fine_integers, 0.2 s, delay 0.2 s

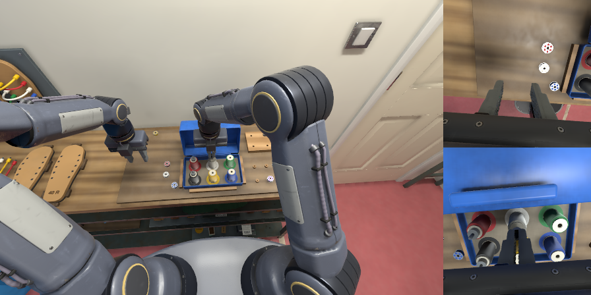R 473 3 101, 0 0 -100, 0 -100 0, 4. L 442 259 144, 0 0 -100, 0 -100 0, 40. Base. Head -4 53. Camera 47 -4 716, 59 -4 -80, -7 -100 0
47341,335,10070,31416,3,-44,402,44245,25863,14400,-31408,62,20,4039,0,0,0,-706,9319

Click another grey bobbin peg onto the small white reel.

47313,336,7658,31416,-5,-5,3,44191,25866,14424,-31406,61,19,4039,-14,-23,-1,-684,9305
